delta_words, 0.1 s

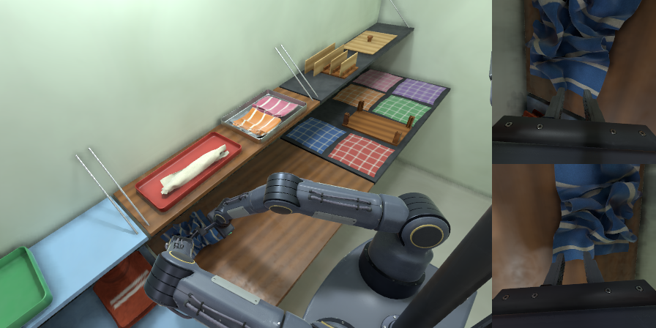R -221 972 636, -34 91 24, -64 -41 65, 30. L -360 970 541, -32 86 39, 65 50 -57, 30. Base. Camera 1013, -7 69 73, 100 10 0

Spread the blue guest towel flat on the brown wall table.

R left 4 down 11 away 3 tipaway 0 L left 2 down 11 away 2 tipaway 0 B500500500
